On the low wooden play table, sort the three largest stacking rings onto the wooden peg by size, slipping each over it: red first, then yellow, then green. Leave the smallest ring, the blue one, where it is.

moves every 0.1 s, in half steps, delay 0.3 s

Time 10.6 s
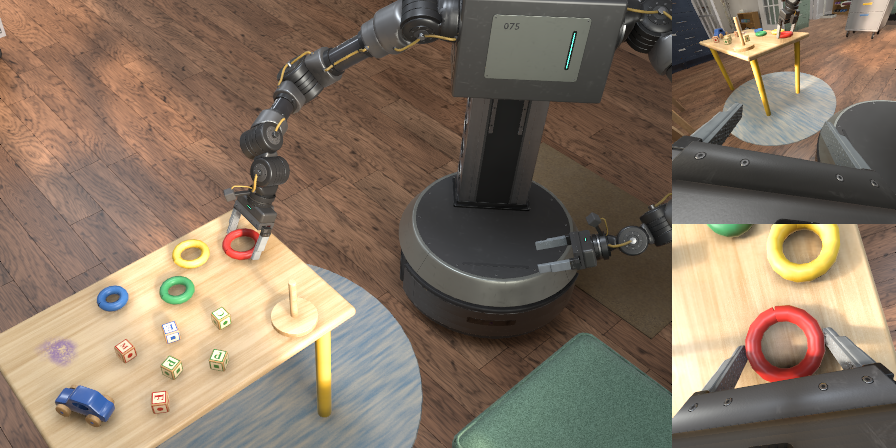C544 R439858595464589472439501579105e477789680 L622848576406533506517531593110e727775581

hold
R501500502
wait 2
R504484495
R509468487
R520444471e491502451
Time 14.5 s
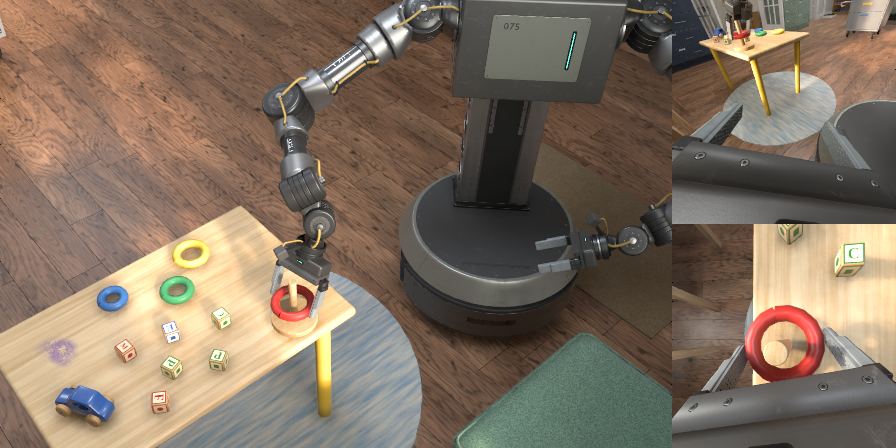C544 R475847536472589464421500561104e472770621 L622848576406533506517531593110e727775581

R503506501
hold
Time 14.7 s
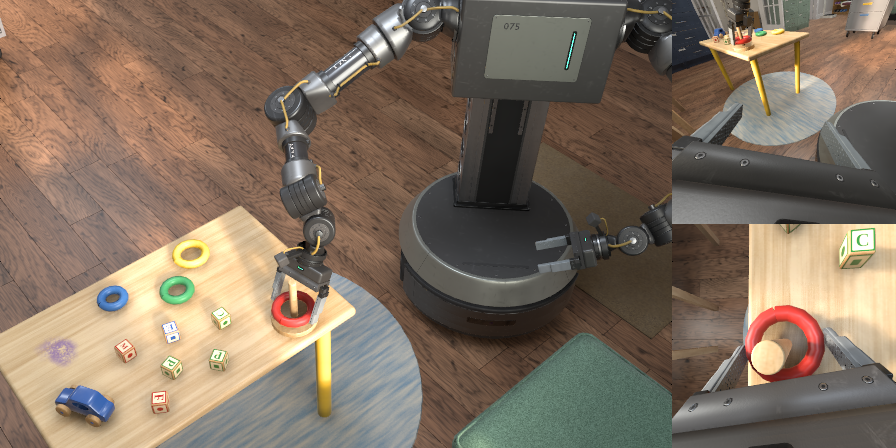C544 R475852536472589464421500561104e473772621 L622848576406533506517531593110e727775581

R502500503
hold
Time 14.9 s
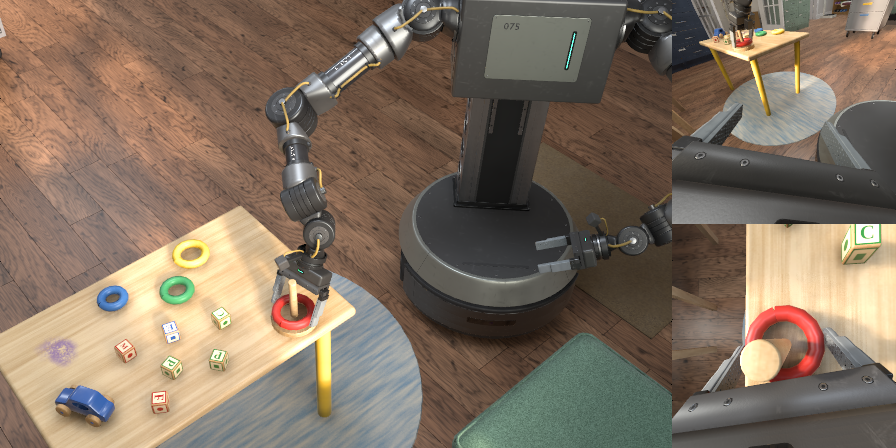C544 R475854536472589464421500561104e474773621 L622848576406533506517531593110e727775581

hold
hold
